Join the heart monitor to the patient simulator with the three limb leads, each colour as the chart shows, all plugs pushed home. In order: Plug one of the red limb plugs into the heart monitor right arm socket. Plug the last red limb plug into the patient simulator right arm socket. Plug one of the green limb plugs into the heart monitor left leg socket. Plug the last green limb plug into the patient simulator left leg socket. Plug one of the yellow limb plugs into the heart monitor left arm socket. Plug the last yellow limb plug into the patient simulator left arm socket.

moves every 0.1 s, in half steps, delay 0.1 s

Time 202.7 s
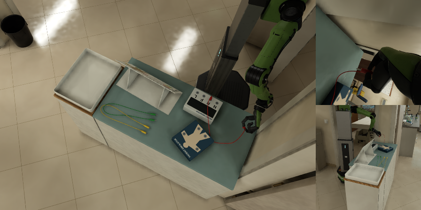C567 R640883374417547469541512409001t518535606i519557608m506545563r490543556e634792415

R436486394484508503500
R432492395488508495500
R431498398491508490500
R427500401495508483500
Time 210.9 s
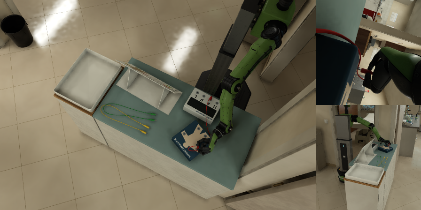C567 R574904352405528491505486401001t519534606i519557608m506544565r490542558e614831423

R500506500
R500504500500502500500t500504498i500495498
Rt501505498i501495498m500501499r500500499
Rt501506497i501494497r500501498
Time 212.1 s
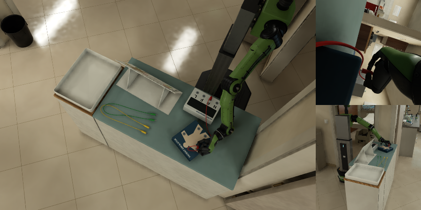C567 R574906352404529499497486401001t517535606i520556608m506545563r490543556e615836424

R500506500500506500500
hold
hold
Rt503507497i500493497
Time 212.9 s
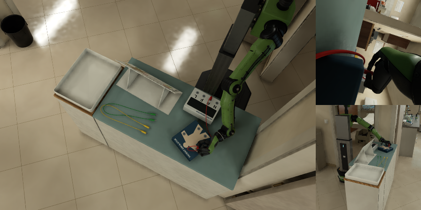C567 R574906352404529502493486401001t516535606i520557608m506545563r490543556e617840424

R498478501499478503500
R501474502498476501500t500498500
R501480502500478500500t501500499i500502500m500499502r500499502
R503490501i499502500m500499505r500499505
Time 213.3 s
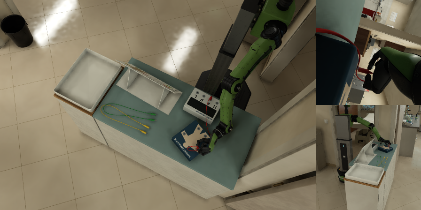C567 R574903352405528490506486401006t516532607i520560608m506545563r490543556e614831423

Rt501501500m500500506r500499505
R500500500500500500500i499501500m500500506r500499505
Ri499500500m500500506r500499505
Rm500499505r500498504
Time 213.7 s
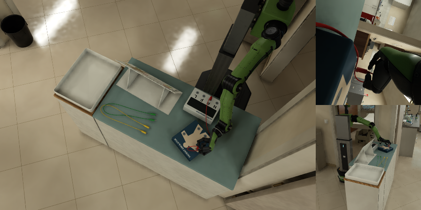C567 R574902352405528485511486402006t517532606i519562608m506545569r490542561e614827421

Rr500499503
hold
hold
R501500502
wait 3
R498498501500498500500
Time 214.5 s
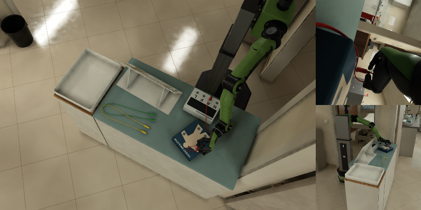C567 R574902352405528485511486402005t517532606i518562608m506543574r490540566e614827421

R496496501
R498496501500498500500
hold
hold
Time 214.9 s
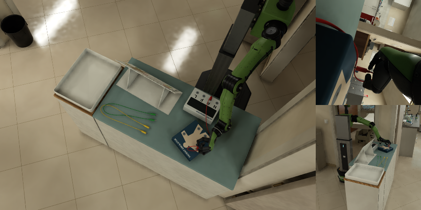C567 R573901352405528484512486402005t517532606i518562608m506543574r490540566e614826421

hold
R500498500t500505500i500495500
hold
Ri500495500
Ri501495500
R500500500i501495500
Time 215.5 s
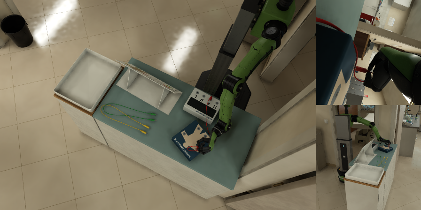C567 R573901352405528484512486402000t517536606i518558608m506543574r490540566e614826421

Rt500497500i500499500
Rt501503497i501495496m500500499r500500499
Rt502511493i502490492m500500497r500500497
Rt502515491i503486490
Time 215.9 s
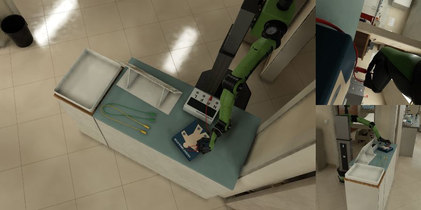C567 R573901352405528484512486402000t517536606i519554608m506543574r490540566e614826421

Rt502515492i503486491m500500497r500500497
Rm500500497r500500497
Rm500500497
R502500499i503486491m500500497r500500497
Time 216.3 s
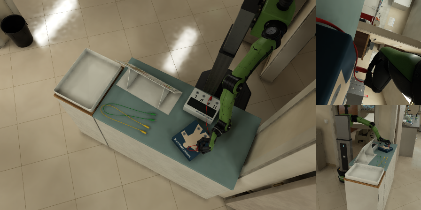C567 R573901352405528484512486402000t517538605i519552606m506544570r490540562e614826421

R502504499500502500500t502515491m500500497r500501497
R502506499500506500500
R502510499500508500500t503515491i503485491m500500497r500501497
R500514500500510500500
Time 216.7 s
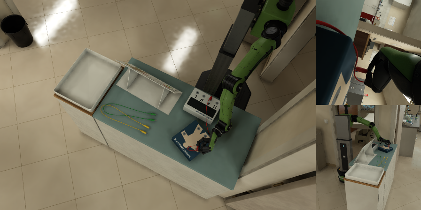C567 R574902352405528486511486402000t516538605i519552607m506544566r490541558e614827421

R498516501500510500500
R498516501501508497500m500501498r500501499
hold
hold
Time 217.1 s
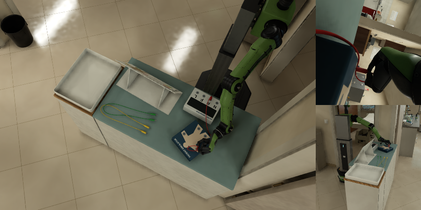C567 R574903352404528492504485401000t515538605i519552607m506544564r490542556e614832423

hold
R499504503502498499500t504514493i503487492m500500501r500500501
R499502503502496499500t503505497i501497497m500499505r500499504
Rt502495501i499508500m500499508r500497507
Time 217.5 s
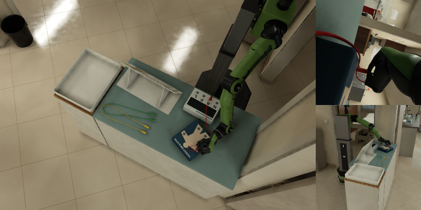C567 R574903352404528492504486401000t515538605i519552607m506545563r490543556e614832423

Rt502491503i498512501m500499510r500498507
R500502500t502490503i498512501r500499506
R502498499t502491502i499507501r500500504
R511490501497500503500t501498499i500502500
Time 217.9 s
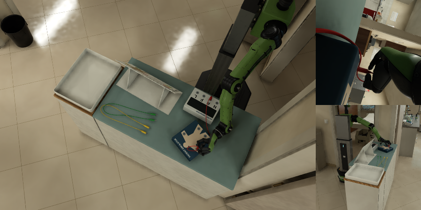C567 R573904352405529491505486401007t517531607i518563608m507543573r490540564e614831423

R522482504495498506500t500501499
R533470504493496511500i500499500
R538456507491496518500
R539442511497496532500
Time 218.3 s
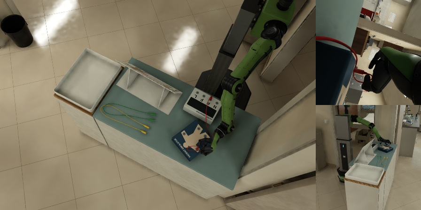C567 R577901352404525489507483402010t518529607i518565608m507543574r490540566e615829421

R541438519508498546500
R554450538525500553500
R570470558537502553500
R582488575546502548500
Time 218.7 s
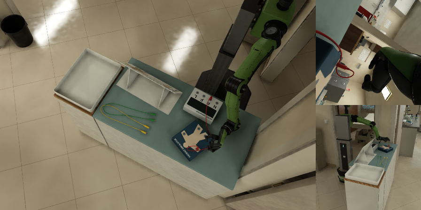C567 R586889356401498487514492401010t518529607i518565608m507543574r490540566e618824418

R586500587550500539500
R585510597553496530500
R582516602555494521500
R575518607554490512500
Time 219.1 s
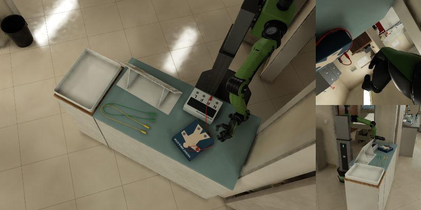C567 R604887373405476480513529405010t518529607i518565608m507543574r490540566e618824417

R571520608554488506500
R564524610556488499500
R560526613556488493500
R556526614553490488500
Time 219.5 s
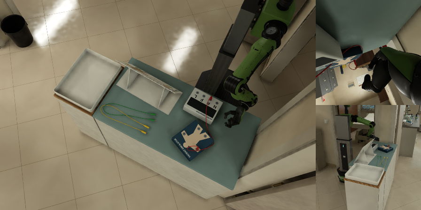C567 R617890391409480465516560422010t518529607i518565608m507543574r490540566e615825420

R553526616548492481500
R548530615545498476500
R546534615544502474500
R545546612542506472500
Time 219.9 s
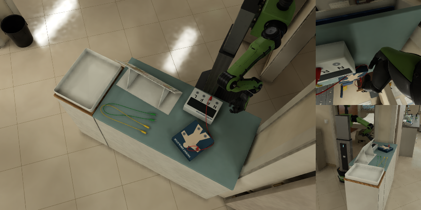C567 R629897416411507455530583452010t518529607i518565608m507543574r490540566e608832430

R543554606539508471500
R543566598538508474500
R544574593538506475500
R541584586538500480500
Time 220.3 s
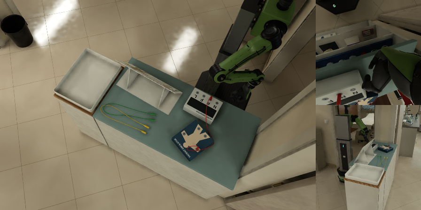C567 R638908438413535465544586475010t518529607i518565608m507543574r490540566e601847451

R541592577536496480500
R538600568533492484500
R536600562529490485500
R529584552524490488500
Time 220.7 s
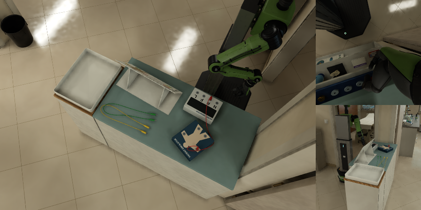C567 R646927454419553474555583498010t518529607i518565608m507543574r490540566e604861476

R522562537516490491500
R513534521
R505514509503498497500
hold
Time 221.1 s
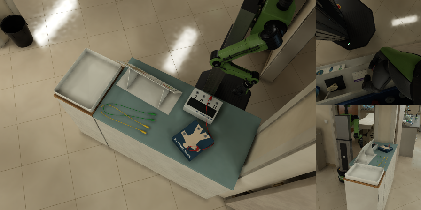C567 R651941461424560476560579511010t518529607i518565608m507543574r490540566e609867487

hold
hold
hold
R500494500
R500484500e500486500
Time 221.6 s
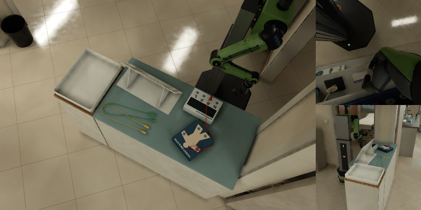C567 R651941462424561476560579512010t518529607i518565608m507543574r490540566e609867488

R500468500e500468500
R500454500e500456500
R500444500e497452499
R500446500e497452499
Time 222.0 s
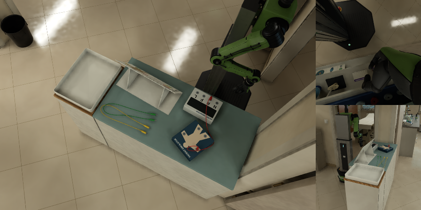C567 R651934462424561476560579511010t518529607i518565608m507543574r490540566e609862487

R500452500e499454498
R500456500e500456500
R500456500e502456499
R500454500e500456500
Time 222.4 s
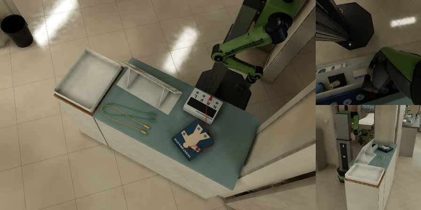C567 R651925462424561476560579511010t518529607i518565608m507543574r490540566e608852487

R499458498e502458499
R499470498e504462501
R500486500
hold
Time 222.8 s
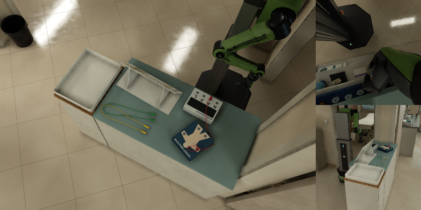C567 R651917462424561476560579511010t518529607i518565608m507543574r490540566e609843487

hold
R500498500
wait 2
B498500500
B493500500
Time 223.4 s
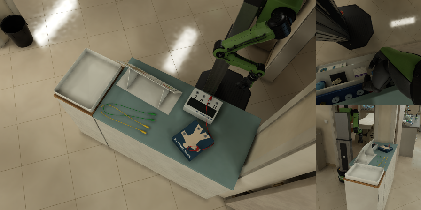C567 R651916462424561476560579512010t518529607i518565608m507543574r490540566e609842488

B488500500
B483500500
B478500500
B473500500
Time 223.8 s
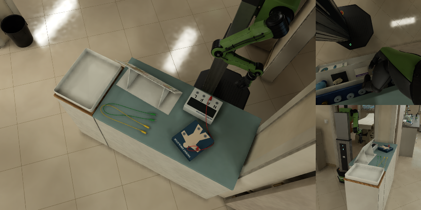C567 R647916464424561476560579512010t518529607i518565608m507543574r490540566e605842489

B468500500
B464500499
B459500499
B455500500
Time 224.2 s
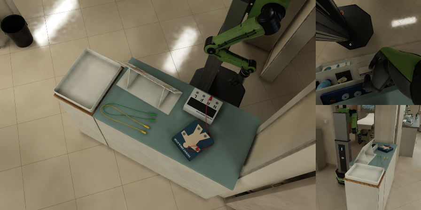C567 R636916469424561476560579512010t518529607i518565608m507543574r490540566e594842495

B450500500
B447500500
B443500499
B440500500
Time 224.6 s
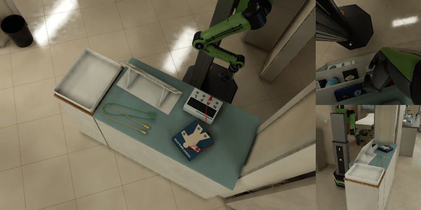C567 R618916478424561476560579511010t518529607i518565608m507543574r490540566e576842504

B436500500
B433500500
B431500499
B429500499
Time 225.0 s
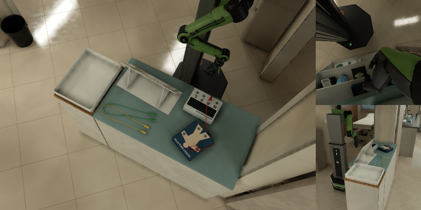C567 R595916490424561477560579511010t518529607i518565608m507543574r490540566e553842515

B427500500
B424500500
B422500500
B421500499
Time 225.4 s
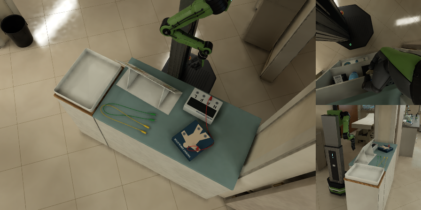C567 R568916503424561477560579511010t518529607i518565608m507543574r490540566e526842529

B421500499
B420500499
B420500500
B420500500
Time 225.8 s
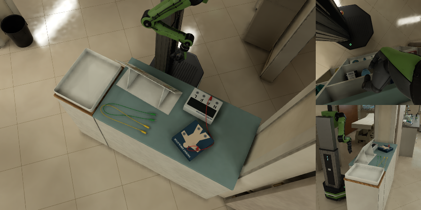C567 R539916518424561477560579511010t518529607i518565608m507543574r490540566e497842543

B421500500
B421500500
B422500500
B424500499
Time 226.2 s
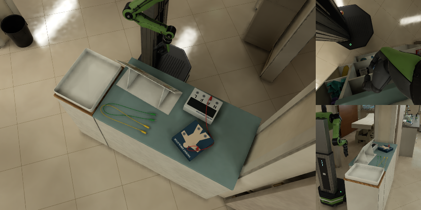C567 R509916532424561477560579511010t518529607i518565608m507543574r490540566e468842558

B426500499
B428500499
B430500500
B433500500
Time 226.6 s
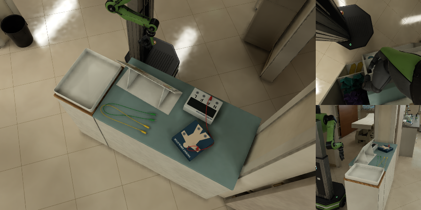C567 R482916546424561477560579511010t518529607i518565608m507543574r490540566e440842572

B436500500
B440500500
B443500500
B446500500
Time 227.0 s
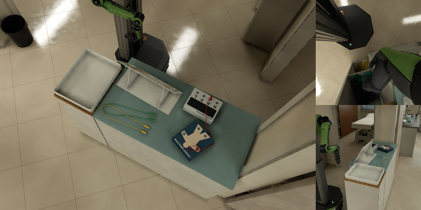C567 R461916557424561477560579511010t518529607i518565608m507543574r490540566e416842584

B450500499
B454500499
B459500500
B463500500
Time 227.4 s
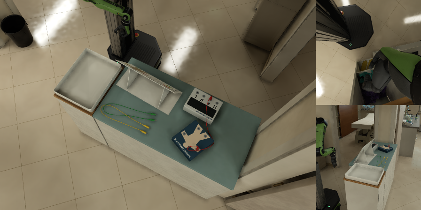C567 R439916568424561477560579511010t518529607i518565608m507543574r490540566e398842594

B468500500
B472500500
B478500500
B482500500
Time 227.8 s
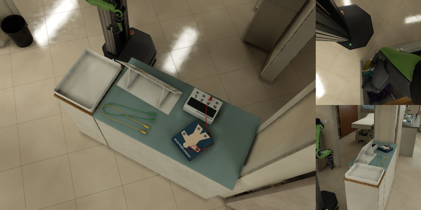C567 R427916574424561477560579511010t518529607i518565608m507543574r490540566e385842600

B487500500
B492500500
hold
hold
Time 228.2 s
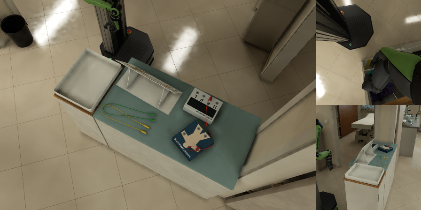C567 R422916576424561477560579511010t518529607i518565608m507543574r490540566e380842602

hold
hold
hold
hold
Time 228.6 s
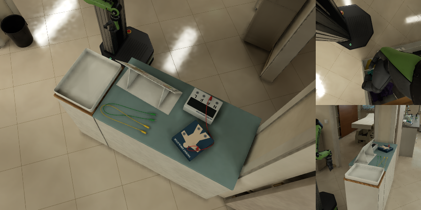C567 R422916576424561477560579511010t518529607i518565608m507543574r490540566e380842602

B499500502
B495500507
B490500515
B485500523
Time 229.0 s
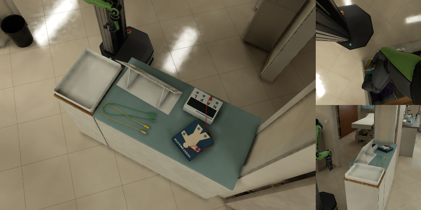C567 R422916576424561477560579511010t518529607i518565608m507543574r490540566e380842602

B480499530
B476499537
R500500500 B471499543
B467499548
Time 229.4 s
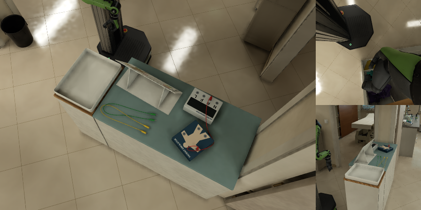C567 R420916578427561470559579516010t518529607i518565608m507543574r490540566e376842600

R500500500 B463498556
B460498562
B456497566
B453497570
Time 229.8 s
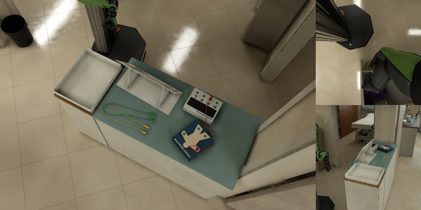C567 R418916580431561461556579524010t518529607i518565608m507543574r490540566e370843596

B450496575
R500500500 B448496578
B445496582
B444496583
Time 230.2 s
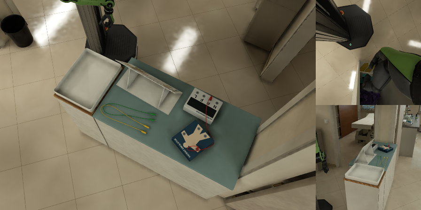C567 R413916583441561448550579535010t518529607i518565608m507543574r490540566e363843589

B442495587
B442495588
B440495589
B440495589
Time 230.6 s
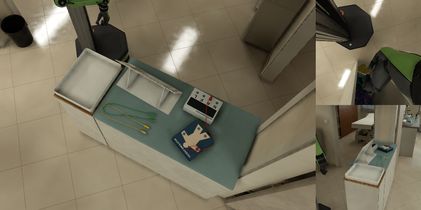C567 R407916586455561435540579546010t518529607i518565608m507543574r490540566e357843579

B441495589
B442495588
B442495586
B444495583
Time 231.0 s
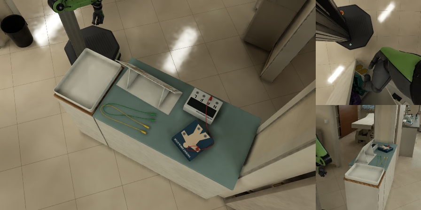C567 R399916586476561425526579556010t518529607i518565608m507543574r490540566e353843567

B446495580
B448496577
B450496573
B454496569
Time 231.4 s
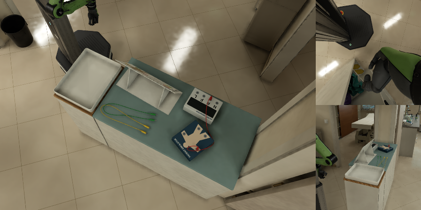C567 R392916585494561421512579560010t518529607i518565608m507543574r490540566e353843555

B457496564
B460497558
B464497551
B468498546
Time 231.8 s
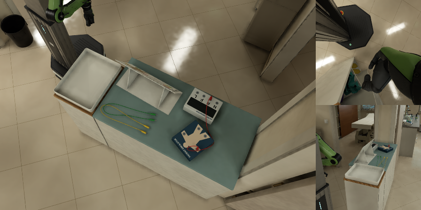C567 R387916582509561421500579561010t518529607i518565608m507543574r490540566e354843546

R500500500 B472498540
B477498532
B482498526
B487499517
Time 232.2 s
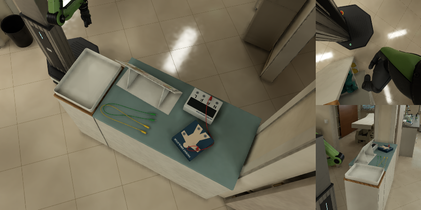C567 R384916580519561423492579561010t518529607i518565608m507543574r490540566e356843540

R500500500 B491499511
B495499506
B496499503
B491499502
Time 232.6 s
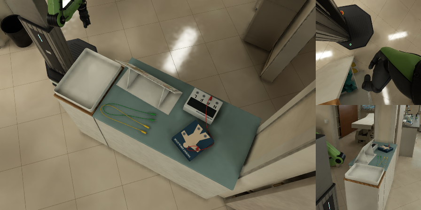C567 R383916579522561424490579561010t518529607i518565608m507543574r490540566e357842538

B482499502
B472499498
B464499493
B456500491
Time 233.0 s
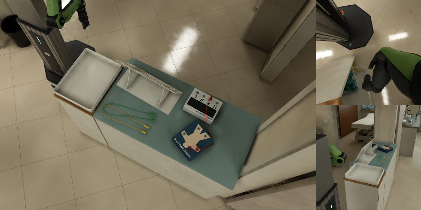C567 R382916576523561424489579560010t518529607i518565608m507543574r490540566e355842533

B450500490
B444501490
B438501491
B432501493
